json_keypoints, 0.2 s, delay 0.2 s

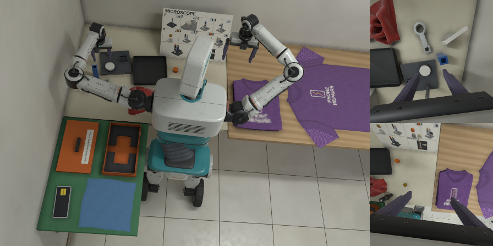R 377 -227 362, 0 0 -100, 0 -100 0, 128. L 432 503 141, 8 1 -100, -24 97 -1, 76. Base. Camera -817 94 1789, 48 -5 -88, 8 -99 10
{"right": {"points": [376.8, -227.6, 482.0, 376.7, -153.5, 362.1, 376.7, -301.5, 362.0]}, "left": {"points": [422.2, 501.3, 261.0, 420.7, 549.2, 141.0, 443.2, 456.2, 141.8]}, "base": [0.0, 0.0, 0.000]}

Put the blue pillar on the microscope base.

{"right": {"points": [376.7, -227.3, 482.2, 376.7, -153.2, 362.3, 376.7, -301.2, 362.2]}, "left": {"points": [387.0, 541.7, 260.8, 372.2, 587.4, 140.9, 402.2, 496.5, 140.7]}, "base": [-0.1, 0.0, 0.000]}
